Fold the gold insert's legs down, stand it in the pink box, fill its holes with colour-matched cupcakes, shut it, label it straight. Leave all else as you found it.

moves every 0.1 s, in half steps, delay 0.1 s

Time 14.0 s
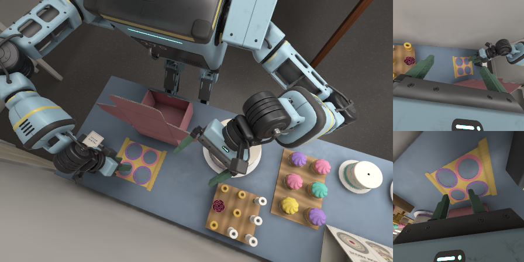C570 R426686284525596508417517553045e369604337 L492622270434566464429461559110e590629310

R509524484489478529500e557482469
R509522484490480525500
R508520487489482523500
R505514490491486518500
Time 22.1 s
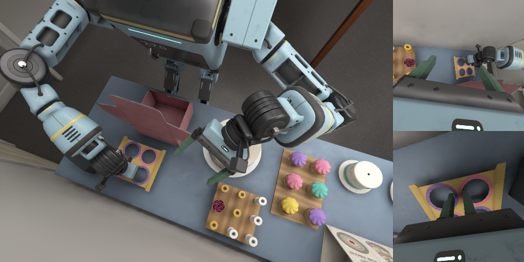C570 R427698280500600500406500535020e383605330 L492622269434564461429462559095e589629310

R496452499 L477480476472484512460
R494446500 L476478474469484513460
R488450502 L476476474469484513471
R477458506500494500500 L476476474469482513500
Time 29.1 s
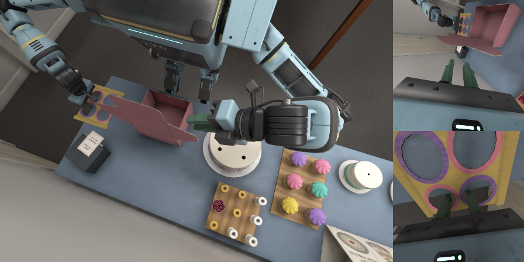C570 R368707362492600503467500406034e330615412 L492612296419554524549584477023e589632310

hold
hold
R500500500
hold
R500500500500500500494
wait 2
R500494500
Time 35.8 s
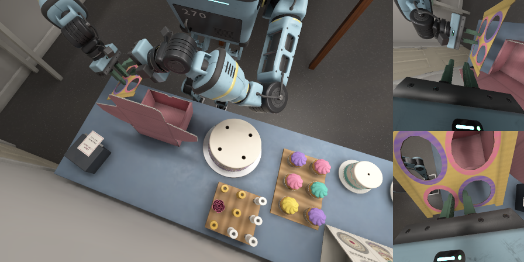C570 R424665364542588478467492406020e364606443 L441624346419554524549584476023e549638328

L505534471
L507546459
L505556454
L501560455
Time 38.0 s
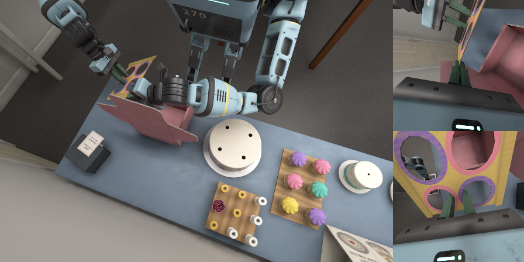C570 R424666365541588478467492406020e364606444 L436647334419553524553584494001e550648332

L499506503531476491500
L499506503531476491500
L499506504531476491500
L499506504531476491500
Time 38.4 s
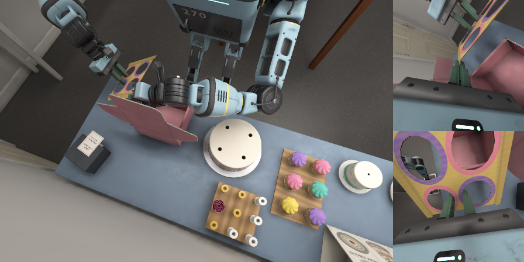C570 R424666365542588478467493406020e364606444 L436648334419553524558579521001e550650333

L499506504531476491500
L499508504531476491500
L499506504531476491500
L499506504533478491500
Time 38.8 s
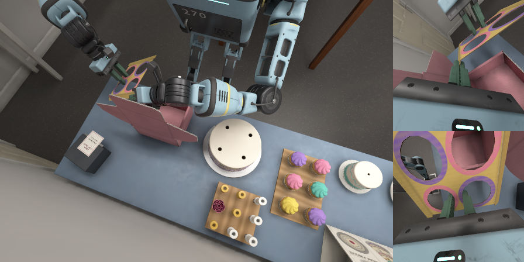C570 R424666365542588478467493406020e364606444 L437649335419553524558569544001e550651334

L500506506531478491500
L500506506531476491500
L500504506531476491500
L498504507533478491500
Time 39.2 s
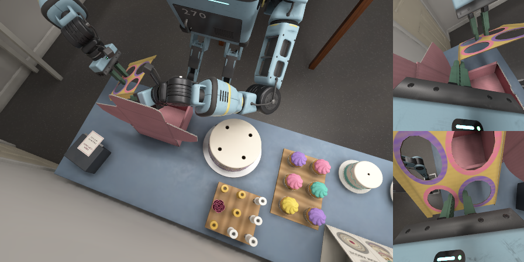C570 R424666365541588478467493406020e364606443 L438650335419553524553550569001e551654336

L499504509531478491500
L499504509531478491500
L499504509533478491500
L499502509533478491500
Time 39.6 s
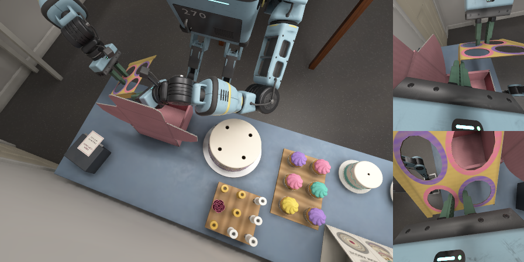C570 R424666365541588478467493406020e364606444 L438650336419553524545532583001e550655337

L499502509531478491500
L499502509531478491500
L499502509531478491500
L499502509533478491500
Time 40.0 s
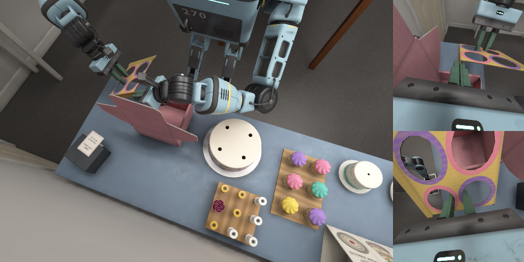C570 R424666365541588478467492406020e364606444 L439650337419554523531505595001e550658339

L497502510533478491500
L497500510531478491500e490516514
L498500511531478491500
L497500510532478493500
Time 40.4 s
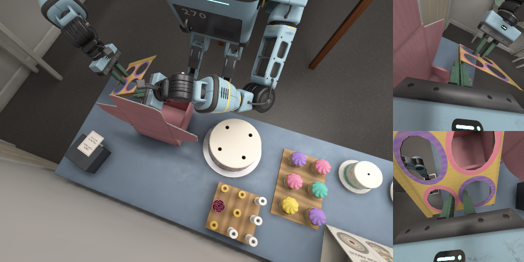C570 R424666365541588478467492406020e364606444 L439650338419554523517484597001e549659340

L497500510532480493500
L496498508527482493500
L496498508521486495500
L496500508516488497521
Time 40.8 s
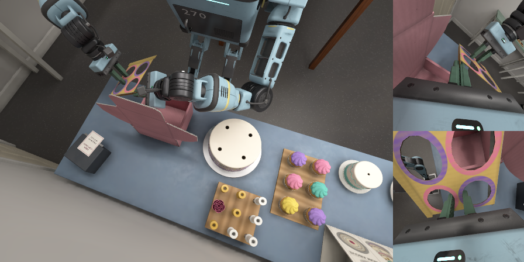C570 R424666365541588478467492406020e364606444 L439650340419554523502463593001e547662343

L498502507
L500504506504498501500
L508504504
L515504501
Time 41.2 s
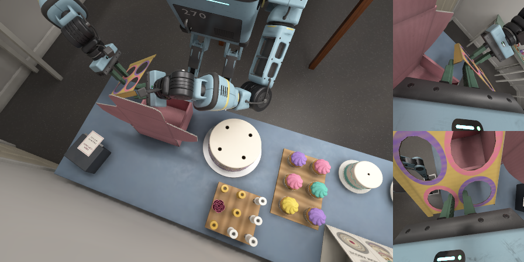C570 R424665364542588478467492406020e364606443 L440651341419553523499459591022e548663344

L527496499
L535486498
L539476503504496499500
L537470515509492497500
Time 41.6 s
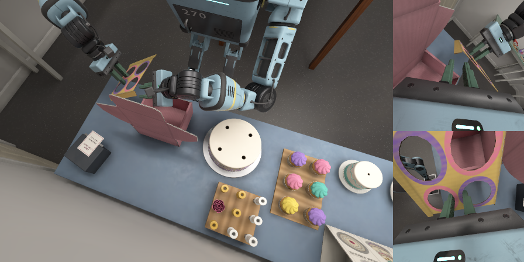C570 R424665364542588478467492406020e364606443 L447648341418553523498458591022e553663343

L527468535517488494500
L519468553525486493500
L510468566529482492500
L508468571531480491500
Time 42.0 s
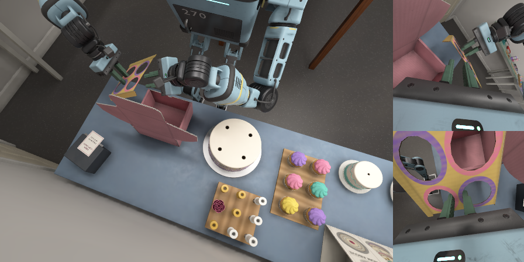C570 R424666364542588478467492406020e364606443 L451641351418553523486444582022e552665344

L507470576531480491500
L509470573531480491500e462510524
L507472568529482492500
L506474559525484493500
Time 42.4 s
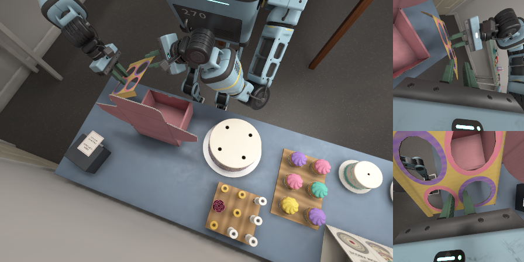C570 R424665364542588478467492406020e364606443 L453635366418553523472429564022e545667348

L504482543519488493500
L503488527511492496500
L502496512
L501500504502500499500
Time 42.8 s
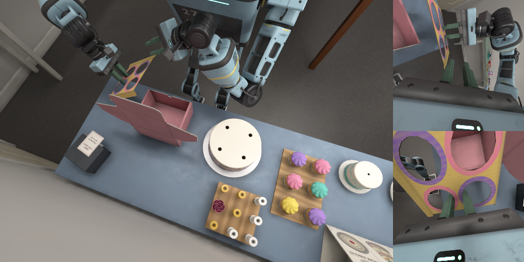C570 R424666364542588478467492406020e364606443 L453632373418553522466424555022e541667350

hold
hold
L501504504504498499500
L505512507508494497500
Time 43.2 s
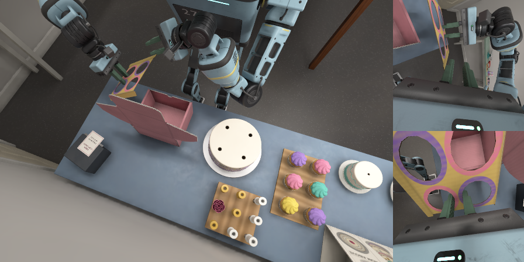C570 R424665364542588478467492406020e364606443 L454633373419554523465423554022e541667351

L510524511513490495500
L514534514519486493500
L515540518522482490500
L513544519522482490500
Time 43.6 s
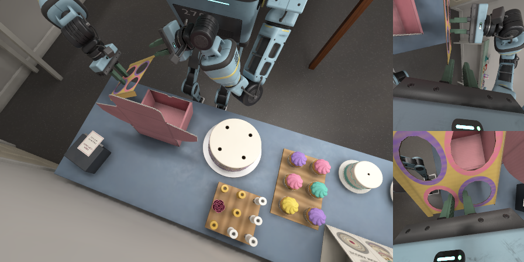C570 R424665364542588478467492406020e364606443 L456639376419555522456419540022e544673356

L505544520518484492500
L491540516513488493500
L477532514508494497500
L472528510504498499478
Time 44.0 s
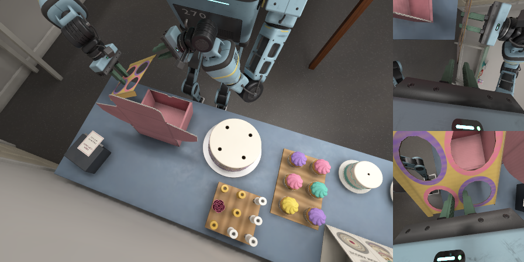C570 R424665364542588478467492406020e364606443 L455647379420556520450418528022e546677362

L475520507
L480512505
L489506504
hold
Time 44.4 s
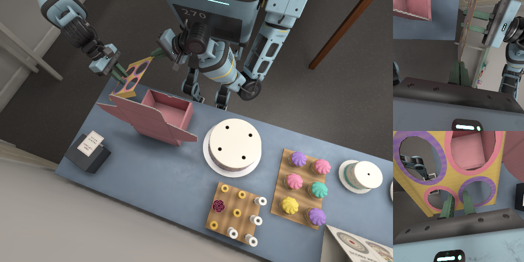C570 R424666364541588478468492406020e364606444 L451651381420556520449418527001e545678365

L494504502
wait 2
L494504502498506501500
L496504501492508503500
L496506499487514505500
